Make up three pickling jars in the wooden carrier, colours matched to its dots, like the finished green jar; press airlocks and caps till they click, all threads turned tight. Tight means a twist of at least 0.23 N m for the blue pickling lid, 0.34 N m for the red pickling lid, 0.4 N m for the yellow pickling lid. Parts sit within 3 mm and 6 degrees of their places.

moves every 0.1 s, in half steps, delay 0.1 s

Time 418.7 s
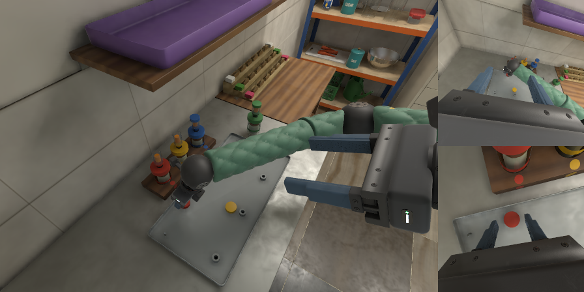C547 R471675353471594518553500585056e607616383 L529564302428547550556499583075e497491183

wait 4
R501508498
R501522498
R501528498
R502524501
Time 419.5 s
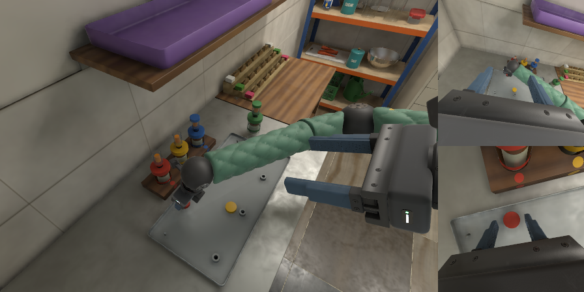C547 R471678353471594518553500585056e607617382 L529564302428547550556499583075e497491183

R502514501
R503502499502500501500
R501496498
R501496498500500500473
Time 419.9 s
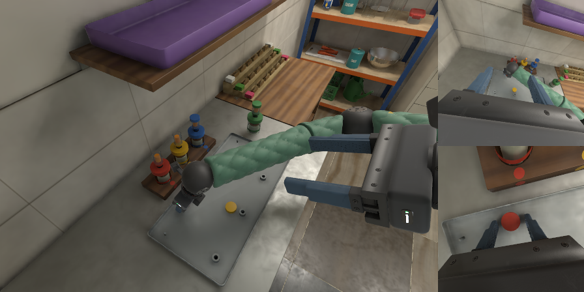C547 R471682353471594518553500585056e607619382 L529564302428547550556499583075e497491183

hold
hold
hold
hold
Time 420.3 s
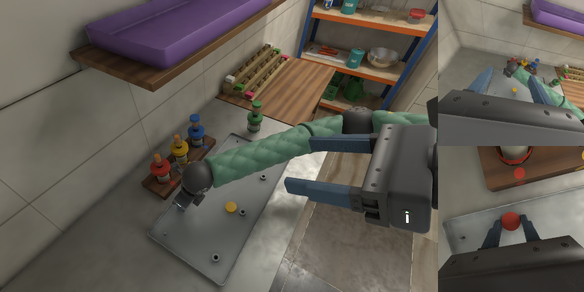C547 R471682353471594518553500585038e607619381 L529564302428547550556499583075e497491183

hold
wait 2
R503484499
R504466501
R510446517e497476512
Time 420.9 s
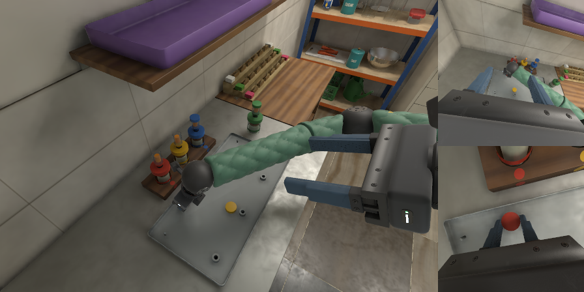C547 R471680353471594518553500585037e607619382 L529564302428547550556499583075e497491183

R517432537e508466523
R524424557
R527422571
R520418579
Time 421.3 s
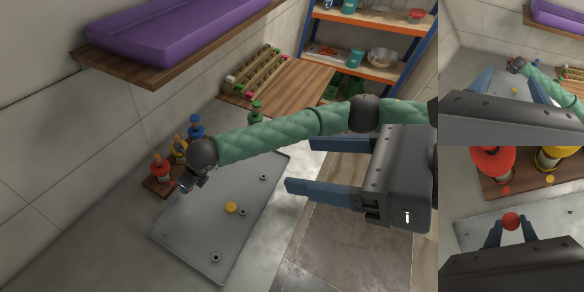C547 R475666363471594518553500585037e611612388 L529564302428547550556499583075e497491183

R508420577
R480416565e478454506
R455418549
R425426520
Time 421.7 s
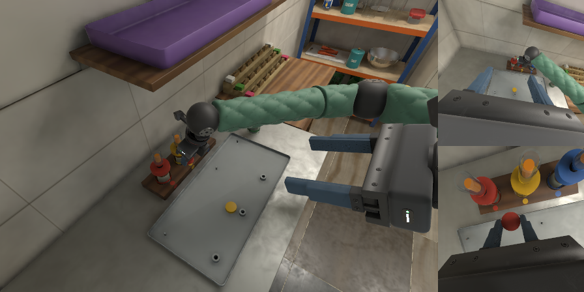C547 R473649378471594518553500585037e615603394 L529564302427547550556499583075e497491183

R411442497
R409462479
R420478474
R452498481
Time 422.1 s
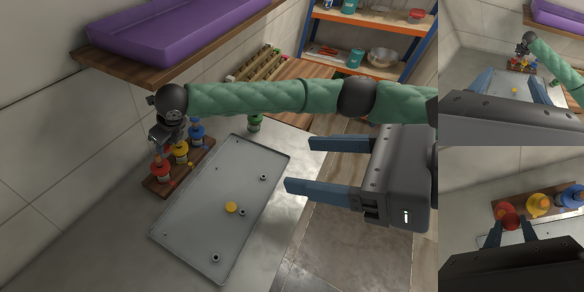C547 R455639378471594518553500585037e599596386 L529564302428547550556499583075e497491183

R478506489
R495508496
hold
hold
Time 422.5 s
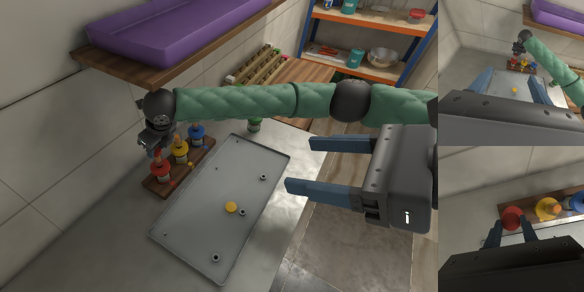C547 R450640376471594518553500585037e592596381 L529564302428547550556499583075e497491183

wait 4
R503496499
hold
hold
R503500499
R502502501
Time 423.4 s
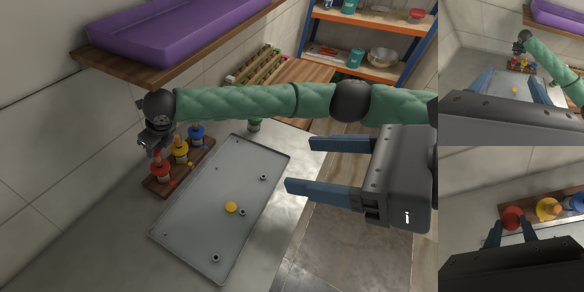C547 R450640376471594518553500585037e592596381 L529564302428547550556499583075e497491183

R502504501
R503504499e486500488
R503504497
R503506499
